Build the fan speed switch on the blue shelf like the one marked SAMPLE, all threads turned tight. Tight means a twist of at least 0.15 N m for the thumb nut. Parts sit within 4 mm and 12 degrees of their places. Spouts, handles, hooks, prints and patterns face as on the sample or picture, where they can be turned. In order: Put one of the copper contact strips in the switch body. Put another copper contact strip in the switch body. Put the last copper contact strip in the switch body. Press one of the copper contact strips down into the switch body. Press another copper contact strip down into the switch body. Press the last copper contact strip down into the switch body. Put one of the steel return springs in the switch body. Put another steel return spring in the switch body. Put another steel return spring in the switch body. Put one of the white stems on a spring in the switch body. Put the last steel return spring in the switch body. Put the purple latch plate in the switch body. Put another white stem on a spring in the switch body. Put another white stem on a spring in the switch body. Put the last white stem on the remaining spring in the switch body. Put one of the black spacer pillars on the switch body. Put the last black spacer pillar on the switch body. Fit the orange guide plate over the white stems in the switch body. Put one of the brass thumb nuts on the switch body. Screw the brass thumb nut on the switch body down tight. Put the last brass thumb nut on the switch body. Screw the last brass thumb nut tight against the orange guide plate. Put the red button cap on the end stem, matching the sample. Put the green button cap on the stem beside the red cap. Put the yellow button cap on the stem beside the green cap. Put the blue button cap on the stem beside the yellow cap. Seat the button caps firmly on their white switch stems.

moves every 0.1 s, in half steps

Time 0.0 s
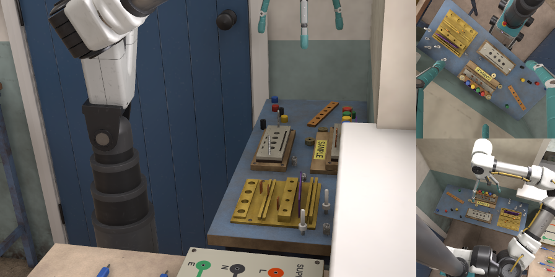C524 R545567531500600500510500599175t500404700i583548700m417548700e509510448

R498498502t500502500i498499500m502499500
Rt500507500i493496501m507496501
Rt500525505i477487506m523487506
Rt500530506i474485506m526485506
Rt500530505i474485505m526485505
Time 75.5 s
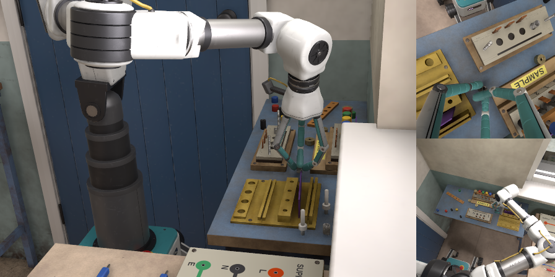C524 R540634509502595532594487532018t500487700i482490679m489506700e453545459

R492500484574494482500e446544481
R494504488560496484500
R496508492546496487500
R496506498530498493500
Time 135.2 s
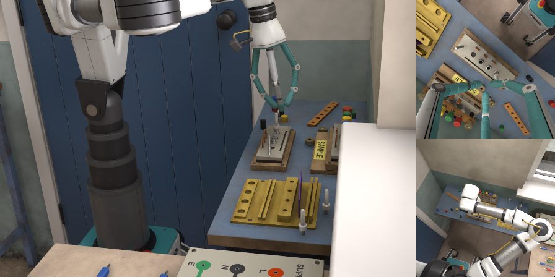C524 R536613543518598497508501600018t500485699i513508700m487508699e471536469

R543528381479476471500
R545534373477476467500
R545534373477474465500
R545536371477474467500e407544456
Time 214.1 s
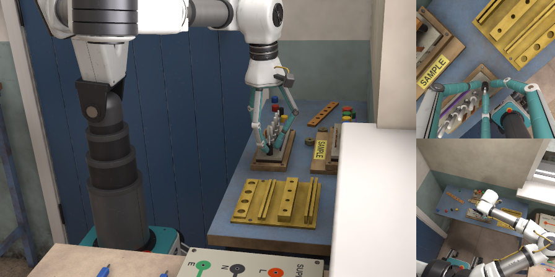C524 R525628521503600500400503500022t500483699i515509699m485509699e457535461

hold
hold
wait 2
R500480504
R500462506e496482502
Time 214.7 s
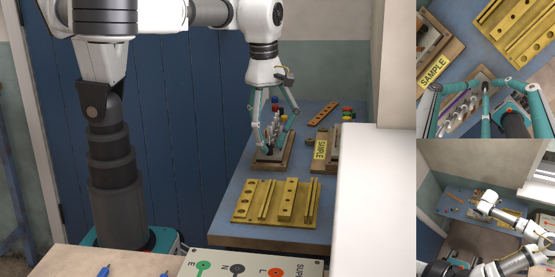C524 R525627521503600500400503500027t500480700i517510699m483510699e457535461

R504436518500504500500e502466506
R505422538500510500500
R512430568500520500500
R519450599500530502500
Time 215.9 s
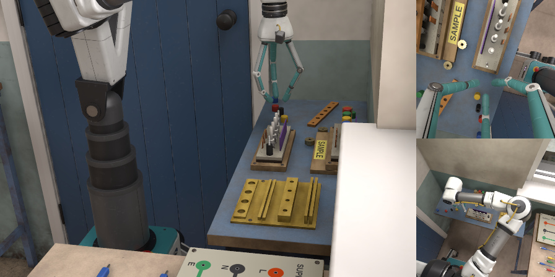C524 R536617572501600499414501551027t500480700i517510699m483510699e492523492

R528518643502542500500
R527526631502538500500
R519542603500530500500
R512554572500522500500
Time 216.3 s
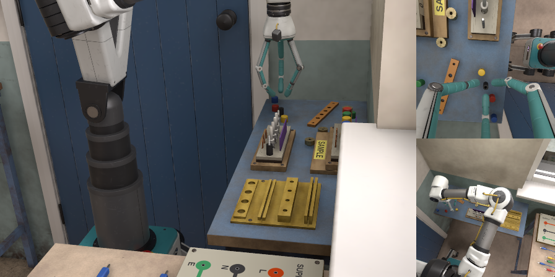C524 R541622591500600499426501567027t500480700i517510699m483510699e503524510

R507558542e523532535
R503552522e514526518
R500534510
hold
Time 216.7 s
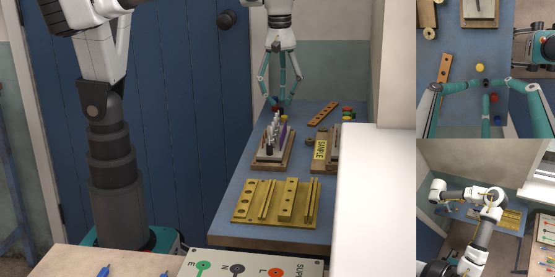C524 R541630595500600499429500570027t500480700i517510699m483510699e506529515

R498506502
hold
hold
R500498502500502500500
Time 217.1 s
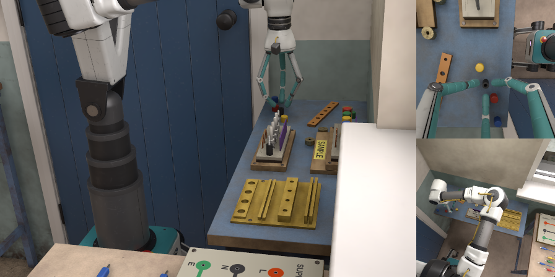C524 R541630595500600499429500570027t500480700i517510699m483510699e506529515

hold
hold
R498508502
R498518502
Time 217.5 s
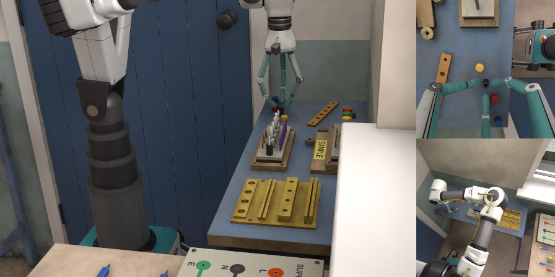C524 R541631595500600500429500571027t500480700i517510699m483510699e506529515

R498526502
R498526502
R498520502
hold
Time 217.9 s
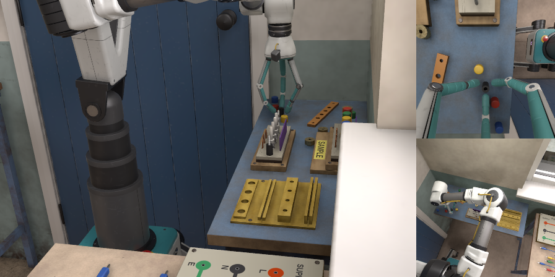C524 R541635595500600499429500571027t500480700i517510699m483510699e507532515

hold
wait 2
Rt500504501i496498501m504498501
hold
Rt500505500i496497500m504497500
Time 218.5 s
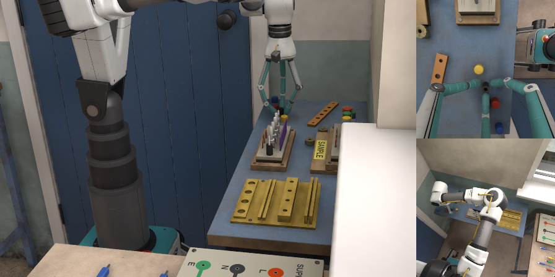C524 R541635595500600499429500571021t500483700i515509700m485509700e507532515

Rt500506499i495497499m505497499
hold
Rm503498500
Rt500502500i498499500m503498500
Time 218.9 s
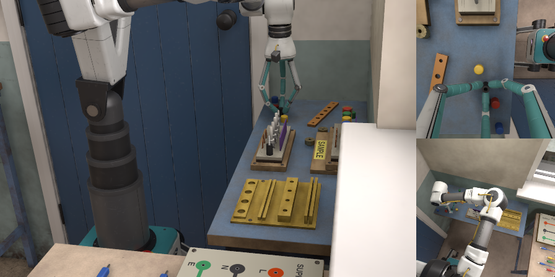C524 R541635595500600499429500571013t500488700i511506700m489507700e507532515

Rt500503500i496498500m504497500
Rt500504500i495498500m505497500
Rt500505498i494497499m505497499
Ri494497498m506496498
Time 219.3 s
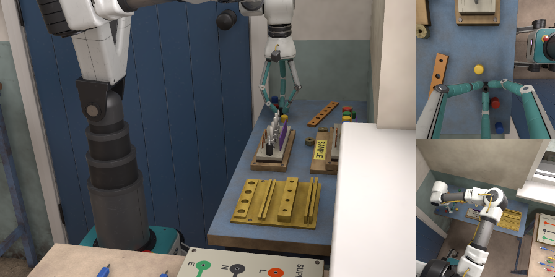C524 R541635595500600500429500571011t500489700i510506701m489506701e507532515

Rt500504498
hold
hold
R498484500500498500500
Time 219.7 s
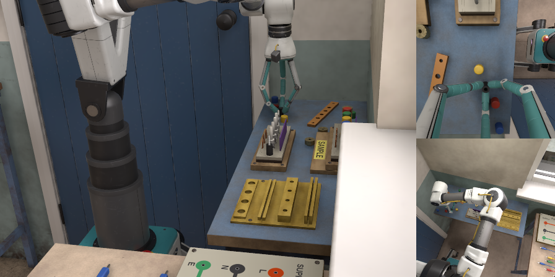C524 R541635595500600500429500571011t500489700i510506700m489506701e507532515

R498470496
R495452476500494500500
R489444454500490500500
R484440428500484500500e458464427
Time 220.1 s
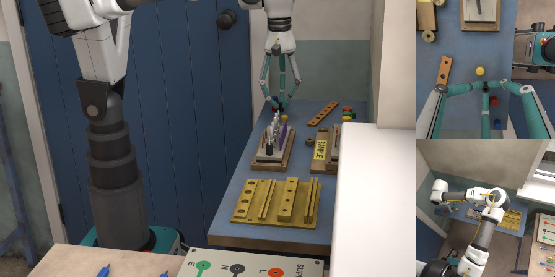C524 R541631593500600500428500569011t500489700i510506700m489506701e505529512

R482436408500480500500e446462413
R481434395500478500500e438464408
R479434389500478500500e432470406
R481438393498478500500e430474412
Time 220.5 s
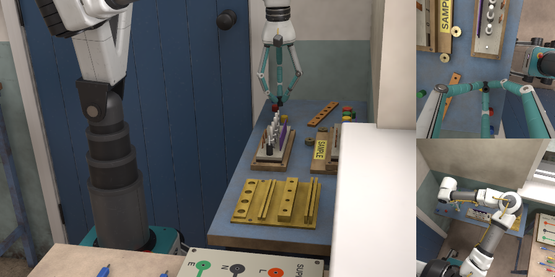C524 R538620576500600500420500560011t500489700i510506700m489506701e496523497

R481444401498480500500
R484460420498482502500
R488478438498486502500
R493500460
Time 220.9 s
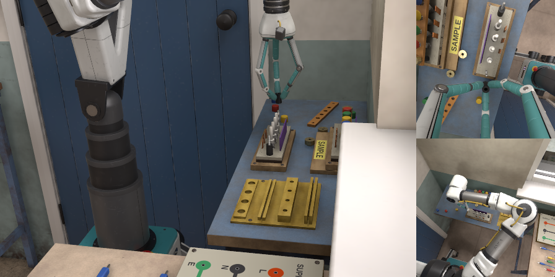C524 R536613561500600500414500552011t500489700i510506700m489506701e486521486

R495514478498494500500
R496516492
hold
R498504502500500500500
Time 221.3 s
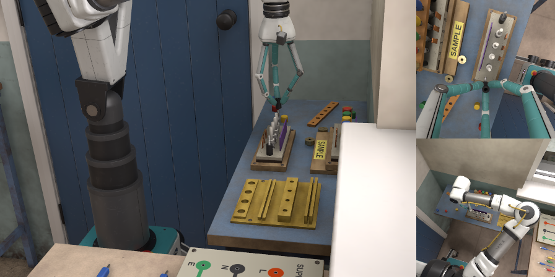C524 R535615558500600500413500549011t500489700i510506700m489506701e485523484

hold
hold
hold
R500500502502500502500
R502502500504500506500
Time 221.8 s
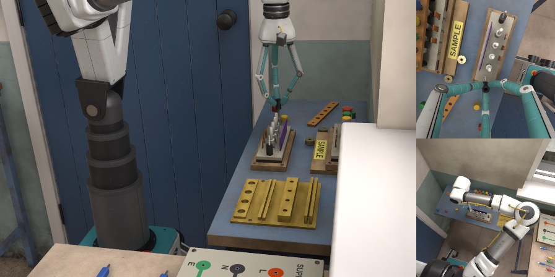C524 R535615558500600500413500550011t500489700i510506700m489506701e485523484

hold
R500502500
R500502502
R498504504
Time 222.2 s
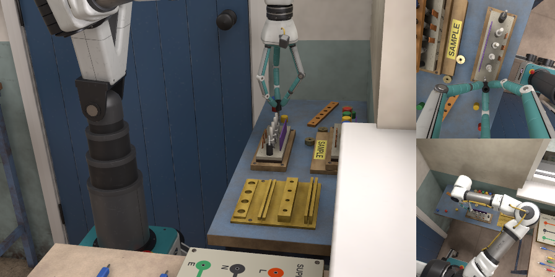C524 R535616558497600502413497550011t500489700i510506700m489506701e485524484

R500506502
R498508502
hold
R498502502
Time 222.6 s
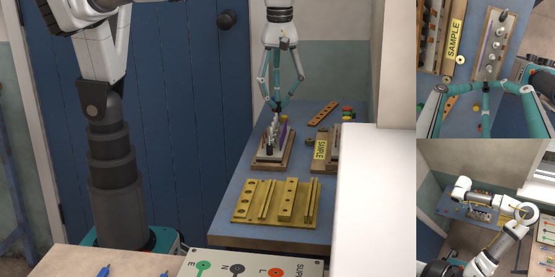C524 R535617558497600502413497550011t500489700i510506700m489506701e486525484

hold
hold
R498508502
R498518502e500508496
R498530502e504512500
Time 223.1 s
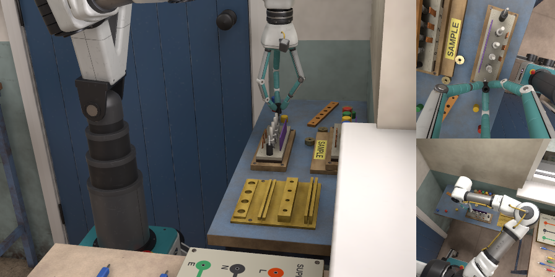C524 R535618558497600502413497550011t500489700i510506700m489506701e486525484

R500534504
R500536504
R500534502
R498530502
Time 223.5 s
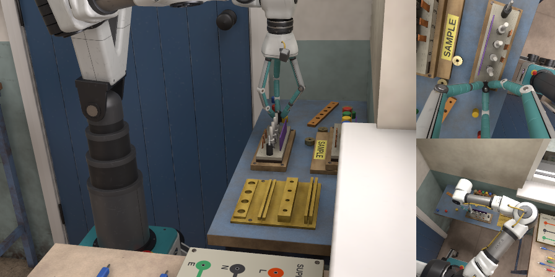C524 R535624558497600501413497550011t500489700i510506700m489506701e487528484

R498522502
R498512502
R498506502
hold
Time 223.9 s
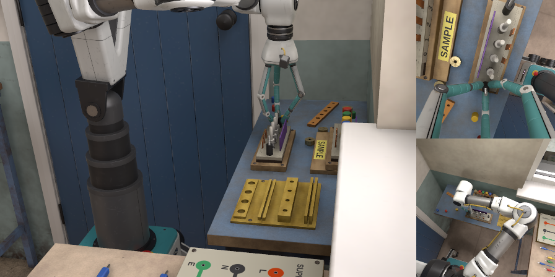C524 R535627558497600502413497550011t500489700i510506700m489506701e487529484

hold
hold
Rt500496499i504503500m496503500
Rt500497499i503502499m497502499
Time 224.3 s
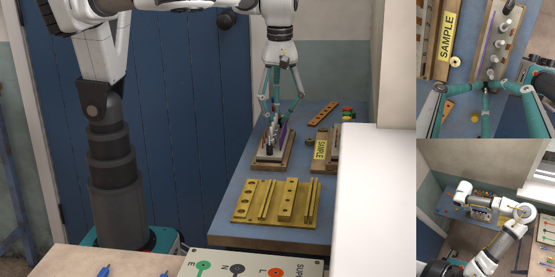C524 R535628558497600502413497550012t500488699i510506700m489506701e487530484

Rt500497499i503502499m497502499
Rt500494501i505502500m495502500
Rt500494501m496502500
hold
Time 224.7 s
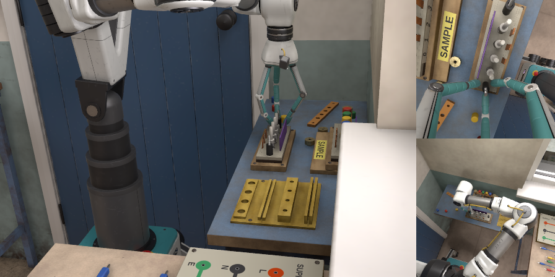C524 R535628558497600502413497550026t500481699i516509700m483509700e487530484

Ri501501500
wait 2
R500482504t500495500i505503500m496503500
R502466506t500494500i506503500m495504500
R508444512
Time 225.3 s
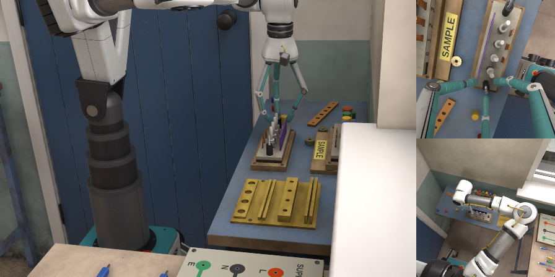C524 R535625558497600502413497550037t500475700i521512700m479513700e487529484

R515434520e504468514
R533442537500502500500t500499500e519468531
R549462555
R566490574500502498500
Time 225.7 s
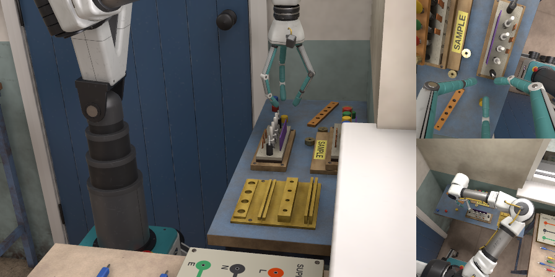C524 R540617563497600502414497550040t500474700i523513700m478513700e490524489

R578514588498504498500
R586530594e571528598
R588536596498504496500e569530606
R588540596498504496500e563534610
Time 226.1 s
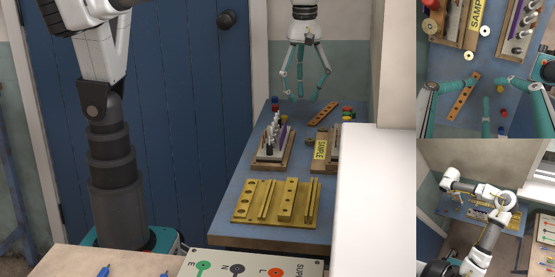C524 R555621578498600501415498552040t500474700i523513700m478513700e501527504

R584540594e555538607
R574540584
R560542568500502496500
R541542545
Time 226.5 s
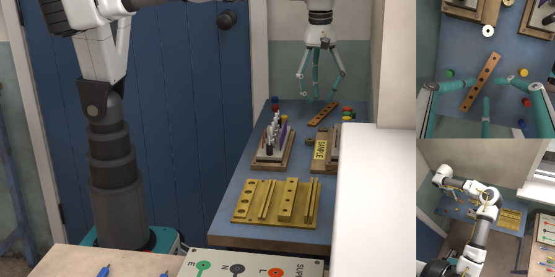C524 R567628591499600500415499553040t500474700i523513700m478513700e509533521

R521538527
R510526512
hold
R500506502
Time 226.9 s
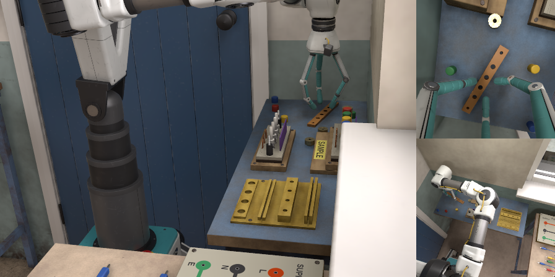C524 R569633593500600500415500553040t500474700i523513700m478513700e511537524

hold
hold
hold
R498506502498500500500
R498516502
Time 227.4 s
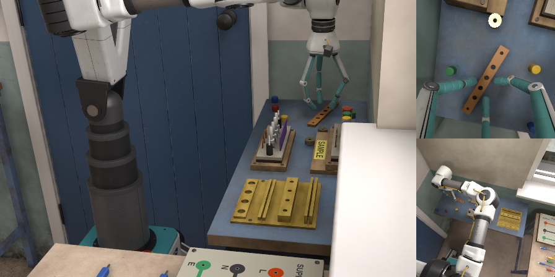C524 R569633593500600500415500553040t500474700i523513700m478513700e511537524

R498524502
R498526502
R498520502
R498514502
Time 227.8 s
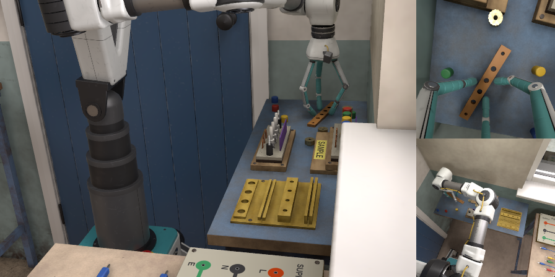C524 R569637593500600500415500553040t500474700i523513700m478513700e511540525

hold
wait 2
Rm499500500
Rt500503500i497499500m503498500
Rt500505500i495497500m505497500
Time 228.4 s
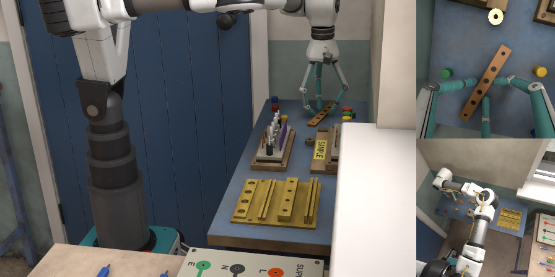C524 R569638593500600500415500553037t500475700i522512700m478513700e511540525

Rt500505500
Rt500501500i498499500m502499500
Rt500505499i493496498m506496498
Rt500509497i488493496m511493496
Rt500510497i488493496m512493496
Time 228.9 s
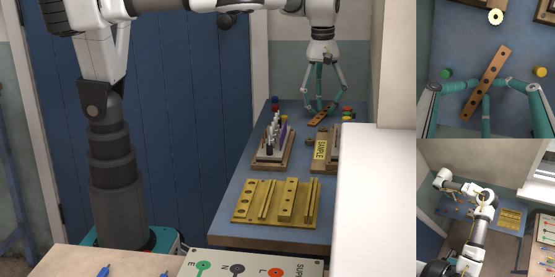C524 R568638593500600500415500553030t500478700i518511699m482511699e511540525

Rt500511497i489493496m511493496
Ri490492497
Rm509493497
Rt500509498m508492497
hold
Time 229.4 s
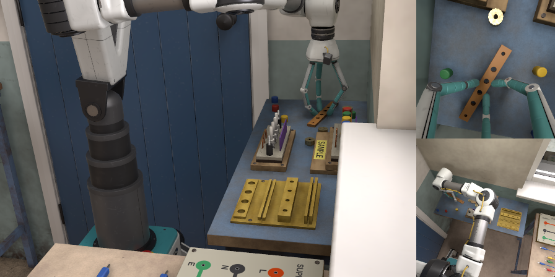C524 R568638593500600500415500553026t500479699i516510699m485510699e511540525

hold
R500494502t500510497i492492497
R498486502e500490502
R498482502
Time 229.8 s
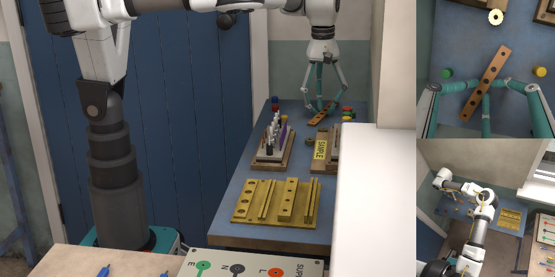C524 R569637593500600500415500553026t500479699i516510699m484510699e511540525

R498480502
hold
Ri493491496
hold
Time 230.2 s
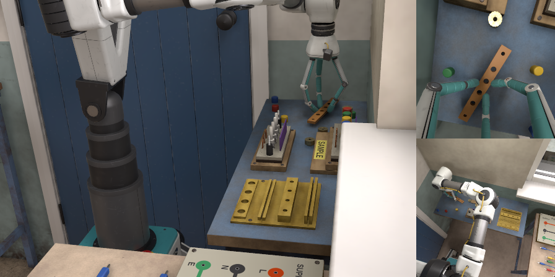C524 R569635593500600500415500553026t500479699i516509699m484510699e511538525

hold
R498480502500504500500i489494496m510494496
R494462498500510500500
R484446484500528500500
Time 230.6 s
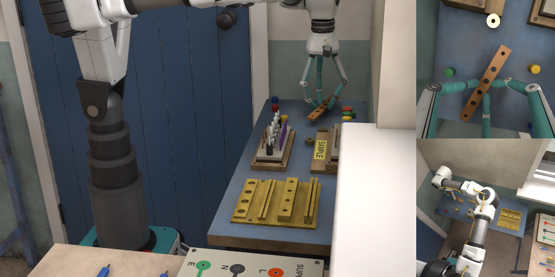C524 R568632592500600500417500556025t500479699i515510698m485510698e511537525

R473440467500550500500i490493497m509493497e481456459
R465450451500572502500e475456447
R461460445500584502500e471456443
R457472443500592502500e471462445
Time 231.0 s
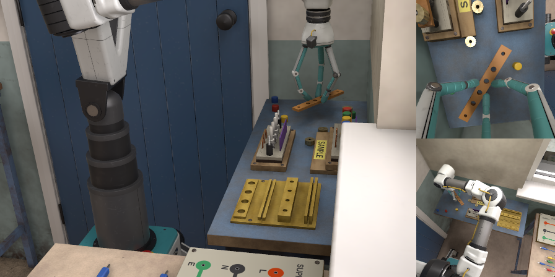C524 R563625585500600500444500583025t500479699i515510699m485510698e507530517

R457476443500594502500
R457478445500594502500
R457480443500594502500e467472447
R457480443500594504500e465468449
